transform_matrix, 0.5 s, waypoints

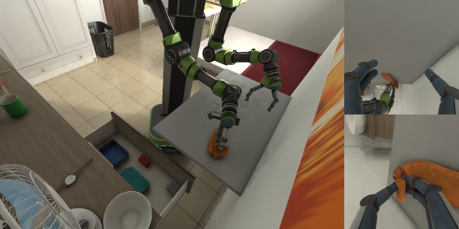R 691 133 894, 64 -19 -74, -71 20 -67, 7, tips 0 -12 146, 12 12 147, -12 12 147. L 442 378 921, 47 -36 -81, 63 78 2, 100, tips 0 59 145, 12 -58 146, -12 -58 147. Base. Camera 1072 -115 1487, -68 6 -73, 1 100 7
right matrix: -0.278 -0.713 0.644 0.691 -0.961 0.204 -0.189 0.133 0.003 -0.671 -0.742 0.894; gripper: 0.007; thumb: 0.000 -0.012 0.146; index: 0.012 0.012 0.147; middle: -0.012 0.012 0.147
left matrix: -0.621 0.631 0.466 0.442 0.516 0.776 -0.363 0.378 -0.590 0.015 -0.807 0.921; gripper: 0.100; thumb: 0.000 0.059 0.145; index: 0.012 -0.058 0.146; middle: -0.012 -0.058 0.147
base: 0.000 0.000 0.000

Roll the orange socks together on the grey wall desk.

right matrix: -0.280 -0.550 0.787 0.678 -0.960 0.162 -0.228 0.136 -0.002 -0.820 -0.573 0.896; gripper: 0.005; thumb: 0.000 -0.011 0.145; middle: -0.012 0.010 0.146
left matrix: -0.621 0.631 0.465 0.442 0.516 0.776 -0.363 0.378 -0.590 0.015 -0.807 0.921; middle: -0.012 -0.058 0.146
